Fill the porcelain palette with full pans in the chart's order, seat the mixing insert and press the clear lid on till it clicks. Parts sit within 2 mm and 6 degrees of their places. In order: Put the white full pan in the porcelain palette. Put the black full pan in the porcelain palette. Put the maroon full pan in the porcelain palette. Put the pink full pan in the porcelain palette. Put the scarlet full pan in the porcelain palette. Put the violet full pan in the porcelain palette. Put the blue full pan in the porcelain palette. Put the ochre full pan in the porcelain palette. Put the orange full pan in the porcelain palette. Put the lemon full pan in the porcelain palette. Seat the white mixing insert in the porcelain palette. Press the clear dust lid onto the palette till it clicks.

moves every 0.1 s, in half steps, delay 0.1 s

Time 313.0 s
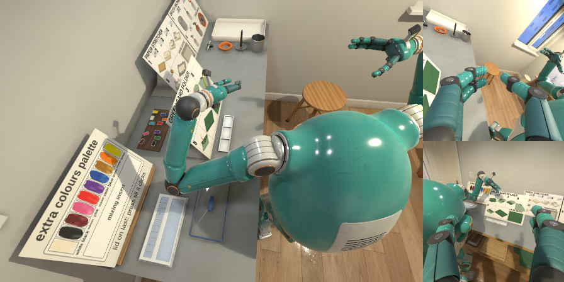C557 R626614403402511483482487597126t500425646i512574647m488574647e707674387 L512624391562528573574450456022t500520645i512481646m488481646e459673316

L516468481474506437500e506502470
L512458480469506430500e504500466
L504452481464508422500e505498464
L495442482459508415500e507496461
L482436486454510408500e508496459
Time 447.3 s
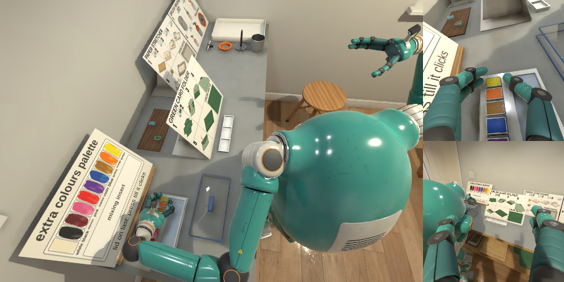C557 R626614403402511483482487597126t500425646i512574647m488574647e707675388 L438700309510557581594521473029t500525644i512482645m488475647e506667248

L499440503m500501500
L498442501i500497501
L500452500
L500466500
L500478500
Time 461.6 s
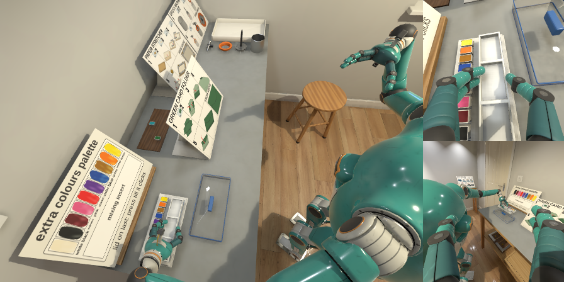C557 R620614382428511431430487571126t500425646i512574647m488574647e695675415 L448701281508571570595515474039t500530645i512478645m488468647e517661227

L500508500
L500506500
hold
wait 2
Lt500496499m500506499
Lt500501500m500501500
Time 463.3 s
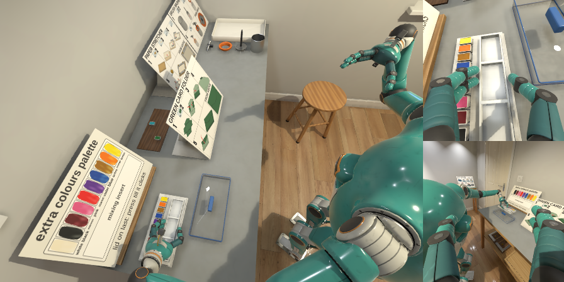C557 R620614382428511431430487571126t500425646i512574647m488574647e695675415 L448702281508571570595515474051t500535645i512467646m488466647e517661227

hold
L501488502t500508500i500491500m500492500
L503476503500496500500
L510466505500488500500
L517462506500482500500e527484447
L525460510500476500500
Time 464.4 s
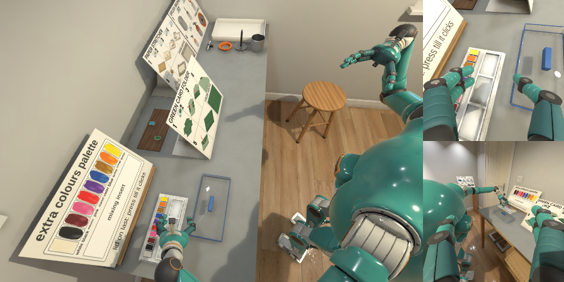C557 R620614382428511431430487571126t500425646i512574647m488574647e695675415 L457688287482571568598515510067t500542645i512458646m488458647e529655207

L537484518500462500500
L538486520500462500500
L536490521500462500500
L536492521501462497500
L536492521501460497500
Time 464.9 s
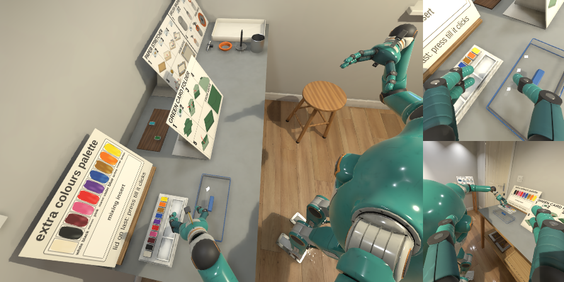C557 R620614382428511431430487571126t500425646i512574647m488574647e695675415 L466684292459571557589516544067t500543645i512458646m488458647e536647199

L536494521500460500500
L536498521500460500500
L534498521502460499500
L534500521502460499500
L536504521500462500500
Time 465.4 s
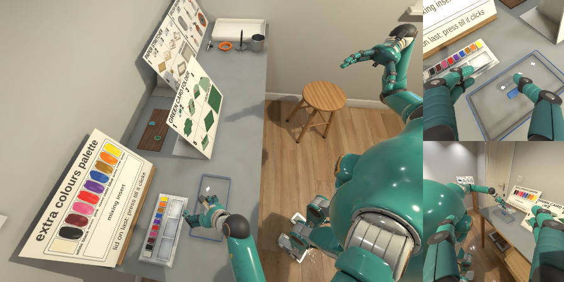C557 R620614382428511431430487571126t500425646i512574647m488574647e695675415 L476683297442571540567514573067t500543645i512458646m488458647e533646201

L536508521500460500500e453504550
L534510521500460500500e453540561
L529514521499466498500e462568568
L529518519499470498500e473578568
L523522515500476500500e482564558
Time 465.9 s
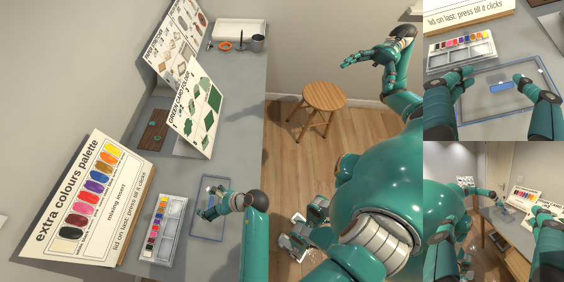C557 R620614382428511431430487571126t500425646i512574647m488574647e695674415 L485687302431571516536514592067t500543645i512458646m488458647e520657219

L518526513500482500500e489546545
L511522506500488500500
L505514502
L502512499
hold
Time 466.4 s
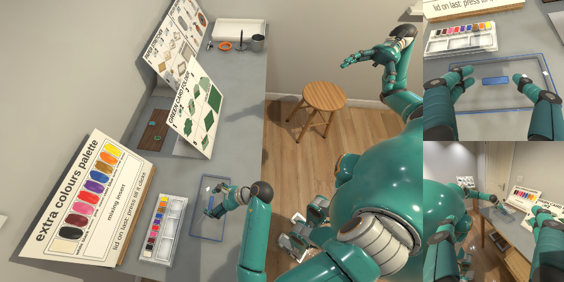C557 R620614382428511431430487571126t500425646i512574647m488574647e695675415 L488691304430570510527514595067t500543645i512458646m488458647e519664225

hold
hold
L495514504
L492526507500498500500e509528507
L495532504e516544509
L498530501e523548504
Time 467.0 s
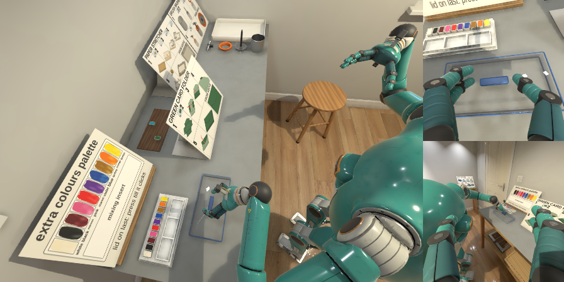C557 R620614382428511431430487571126t500425646i512574647m488574647e695675415 L487695305430570510527514595067t500543645i512458646m488458647e520667226

L500522500e520538503
L500510500e514524503
Le508514503
hold
Lt500501501
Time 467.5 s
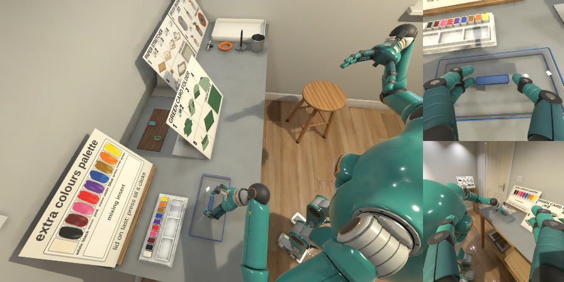C557 R620615382428511431430487571126t500425646i512574647m488574647e695675415 L487699305429570510526513596067t500542645i512458646m488458647e525676227

Lt500496501i500504501m500504500
Lt500488501i500512501m500512500
Lt500496500i500503500m500503500
Lt500495499i500502499m500503499
Lt500492498i500504499m500507499
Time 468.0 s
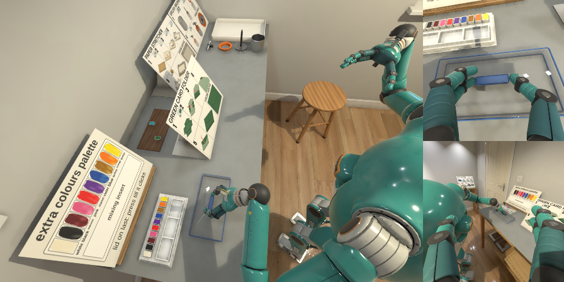C557 R620614382428511431430487571126t500425646i512574647m488574647e695675415 L487699305429570510526513596057t500537646i512465647m488462647e525676226

Lt500485496i500509498m500512498
Lt500486497i500509499
Lt500484497i500511499m500517498
Li500508499
Lt500484497m500519497
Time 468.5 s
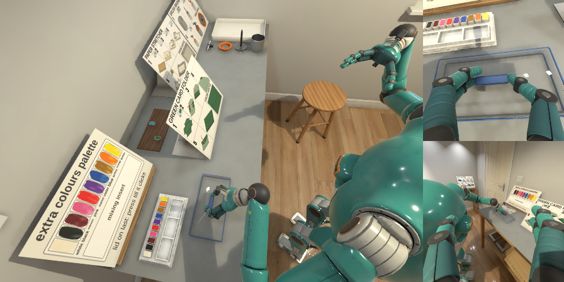C557 R620614382428511431430487571126t500425646i512574647m488574647e695675415 L487699305430570509526514595047t500533645i512475645m488462646e524676227

Li500504499m500520497
hold
L497496499
L497486499
L492470497
L487458494
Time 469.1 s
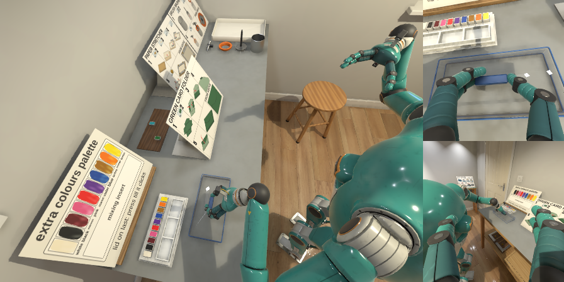C557 R620614382428511431430487571126t500425646i512574647m488574647e695675415 L487698304430571509526514596044t500531645i512480644m488461647e524676227

L472450487
L456446480e488460485
L435450471e493454475
L420460464500498500500e499460470
L411472459e505470473
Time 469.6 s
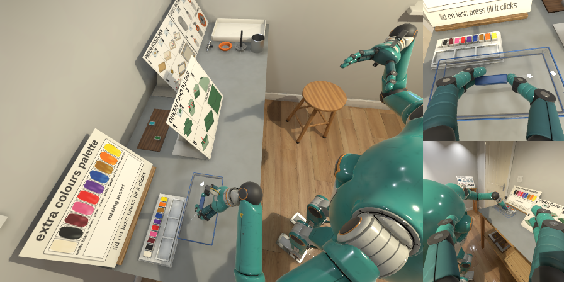C557 R620614382428511431430487571126t500425646i512574647m488574647e695674415 L477685300430571509526514596044t500531645i512480644m488461647e522667224

L406482457e506478476
L407496458e506486481
L409508458e504492488
L419518462e504500494
L433528470e504506499
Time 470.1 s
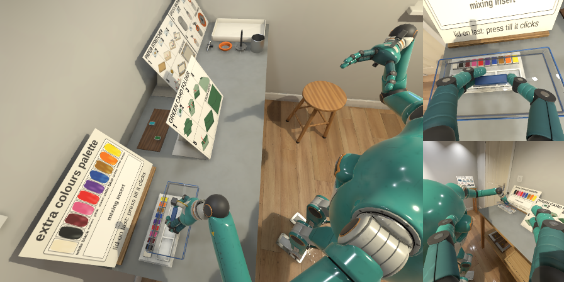C557 R620614382428511431430487571126t500425646i512574647m488574647e695675415 L452682289430571509526513596044t500531645i512480644m488461647e523662218

L454532479e504510500
L472534487e504514500
L487528494e504512500
L497518499
L501506502
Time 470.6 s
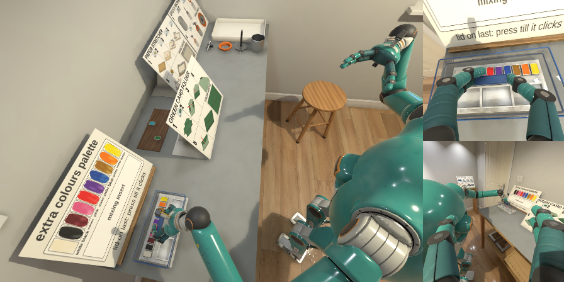C557 R620615382428511431430487571126t500425646i512574647m488574647e695675415 L440690284430571509526514596044t500531645i512480644m488461647e523664218

hold
L500500500
hold
hold
L501506504499500498500
L503514507
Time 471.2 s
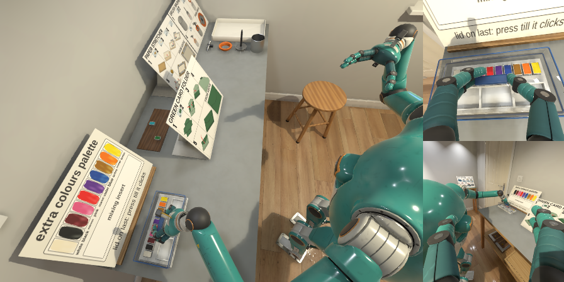C557 R620614382428511431430487571126t500425646i512574647m488574647e695675415 L440691284430571509525514596044t500531645i512480644m488461647e524665218

L500514506
L501510502
L500508500
L502508499
L500508500
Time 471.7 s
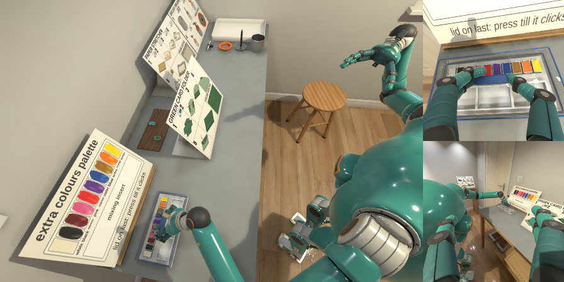C557 R620614382428511431430487571126t500425646i512574647m488574647e695675415 L440695285430571508526514596044t500531645i512480644m488461647e524667219

L500508500
L500506500
hold
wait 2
L500502500t500487497m500522496
L500508500
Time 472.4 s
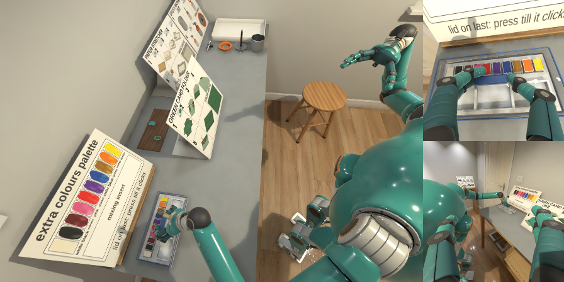C557 R620614382428511431430487571126t500425646i512574647m488574647e695675415 L440696285430571508526514596044t500531645i512480644m488461647e524668219

L500510500
L502510499
L502514499
L500518500
L500522500
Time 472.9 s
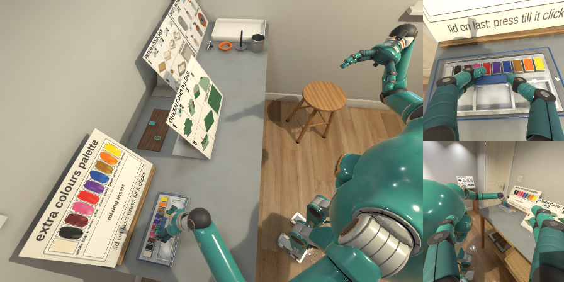C557 R620614382428511431430487571126t500425646i512574647m488574647e695675415 L440697285430570509525514596044t500531645i512480644m488461647e525668219

L502524499
hold
L501524497
hold
hold
L499512498
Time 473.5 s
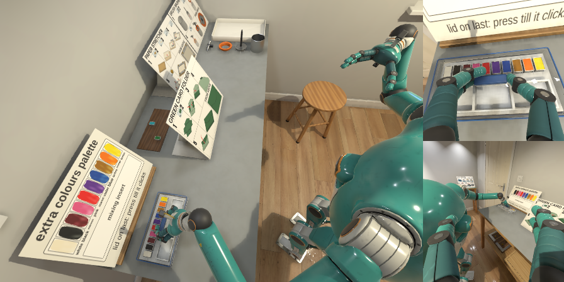C557 R620615382428511431430487571126t500425646i512574647m488574647e695675415 L441698285429570509526513596044t500530644i512480644m488460647e525669219

L499502498
L499496498
L500492500
L500492500
L500492500
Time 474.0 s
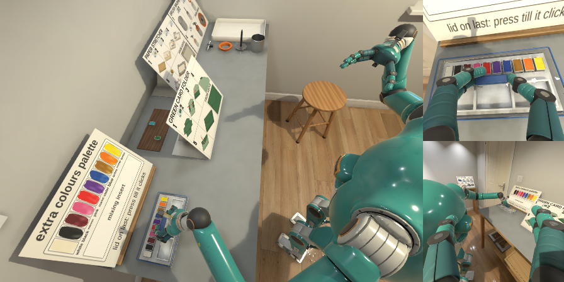C557 R620614382428511431430487571126t500425646i512574647m488574647e695675415 L441697285430571508526514596044t500532645i512480644m488461647e524668220

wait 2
L501496502t500493499m500511499
L501498502t500499500m500499500
Lt500501500i500498500m500498500
Li500499500m500500499
L502494499t500502500i500498500m500499500e497488497
L502486499t500503500i500497500m500499500
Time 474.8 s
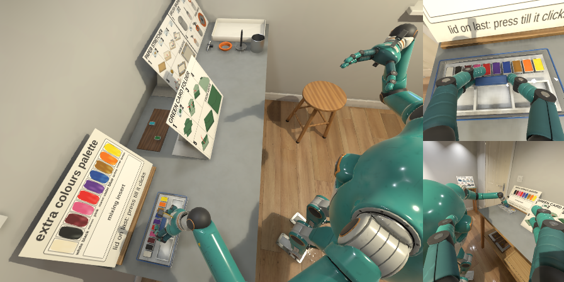C557 R620614382428511431430487571126t500425646i512574647m488574647e695675415 L440696285430571508526514596048t500533645i512479644m488459647e524667219

L506472498t500512500i500480502m500489500
L510462498t500513500i500477502
L516450498t500511500i500480502m500493500
L522442496i500489501m500501500
L530436495i500495500
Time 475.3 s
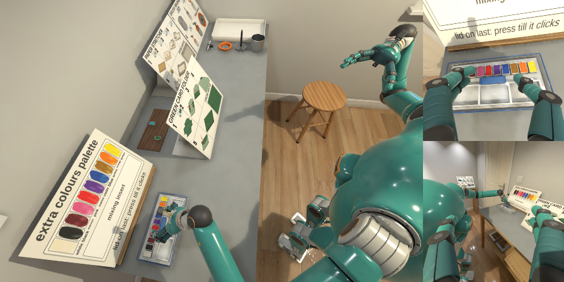C557 R620614382428511431430487571126t500425646i512574647m488574647e695675415 L443688284430571508526514596075t500546645i512458646m488449647e523664218

L538436494e497464486
L536444495
L529456497i500499500
L518470497
L510480498
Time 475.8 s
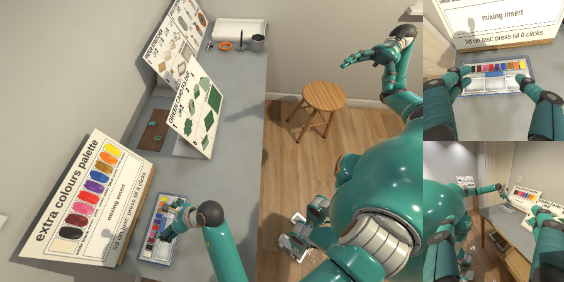C557 R620614382428511431430487571126t500425646i512574647m488574647e695675415 L451672283430571509526514596078t500548645i512454646m488452647e523657215

L504490500
L502496499
hold
hold
hold
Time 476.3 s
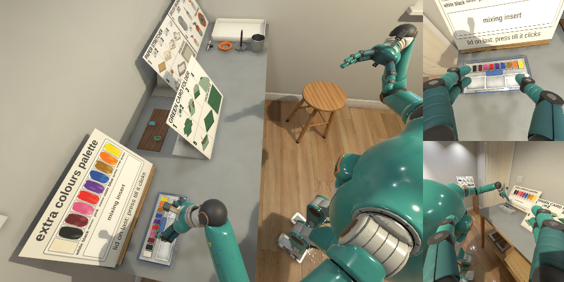C557 R620614382428511431430487571126t500425646i512574647m488574647e695675415 L453670283430571509526514596078t500548645i512453647m488452647e523656214

hold
hold
hold
hold
hold
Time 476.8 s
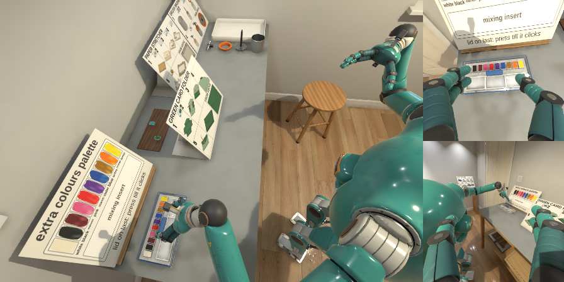C557 R620614382428511431430487571126t500425646i512574647m488574647e695675415 L453670283430571509526514596078t500548645i512453647m488452647e523656214

done
